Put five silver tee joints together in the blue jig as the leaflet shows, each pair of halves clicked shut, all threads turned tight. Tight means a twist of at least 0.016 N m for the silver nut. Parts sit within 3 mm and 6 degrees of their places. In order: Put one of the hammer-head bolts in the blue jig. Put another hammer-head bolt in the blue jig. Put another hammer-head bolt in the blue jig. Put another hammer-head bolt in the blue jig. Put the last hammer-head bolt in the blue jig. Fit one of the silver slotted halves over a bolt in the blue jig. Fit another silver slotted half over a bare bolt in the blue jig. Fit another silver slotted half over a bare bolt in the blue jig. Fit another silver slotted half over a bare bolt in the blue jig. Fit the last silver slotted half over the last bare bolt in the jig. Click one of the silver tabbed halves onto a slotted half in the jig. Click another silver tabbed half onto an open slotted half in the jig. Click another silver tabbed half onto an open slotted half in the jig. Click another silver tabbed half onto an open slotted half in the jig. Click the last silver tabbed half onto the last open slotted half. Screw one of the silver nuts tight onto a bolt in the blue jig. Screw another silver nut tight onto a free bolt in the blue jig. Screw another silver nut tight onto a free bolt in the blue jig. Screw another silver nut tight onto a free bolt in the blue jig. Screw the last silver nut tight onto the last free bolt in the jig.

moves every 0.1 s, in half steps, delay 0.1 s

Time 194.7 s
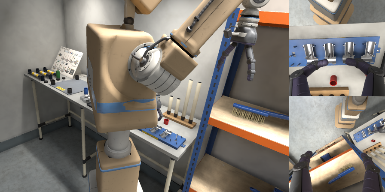C522 R583533412500600500465500594126t500426646i500574647e552468366 L521645506501600500419500559040t500529630i500472630e502550549

L403500558
L407496559500502500500
L402492560
L403488556
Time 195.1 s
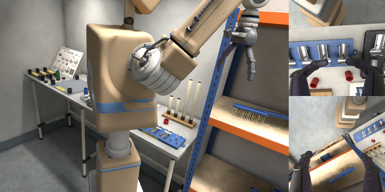C522 R583533412500600500465500594126t500426646i500574647e552468366 L500645519501600500420501560040t500529630i500472630e478547560

L404488554
L405492552
L407506551
L417524545
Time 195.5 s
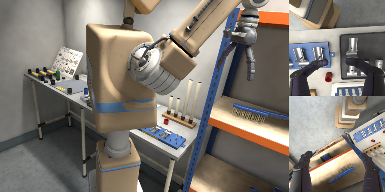C522 R583533412500600500465500594126t500426646i500574647e552468366 L480644531500600500420500559040t500529630i500472630e450539563

L439538533500498500500
L463546521
L483538508
L496522501
